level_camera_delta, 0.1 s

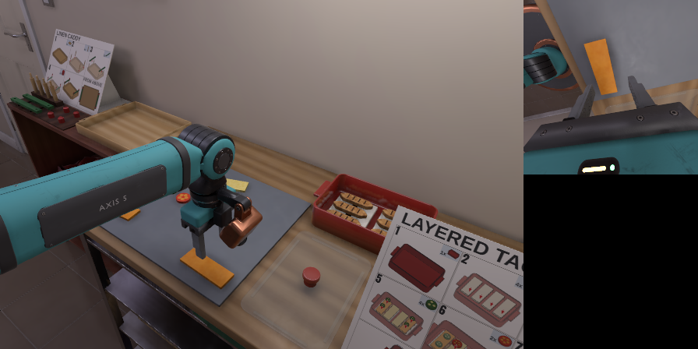R -87 536 515, 1 100 0, 59 -1 81, 60. Camera 620, 2 57 82, 100 -3 0

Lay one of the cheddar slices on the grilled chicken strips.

R484516492500500501500
